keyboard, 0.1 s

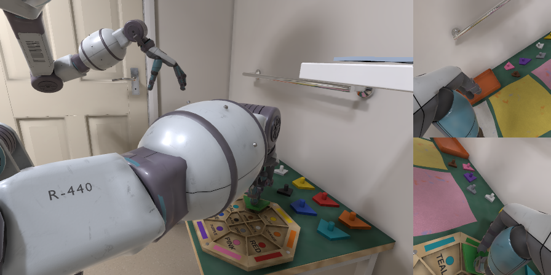R 144 338 540, -1 100 0, 58 1 81, 0, tips 22 44 153, 25 72 155, 9 56 79. L -172 113 1042, 0 100 0, -96 0 -29, 119, tips 21 14 152, 30 -130 154, 6 -130 154. Base. Camera 1128, 1 31 95, 100 -3 0

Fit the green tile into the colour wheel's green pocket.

R> f1 e1 l1
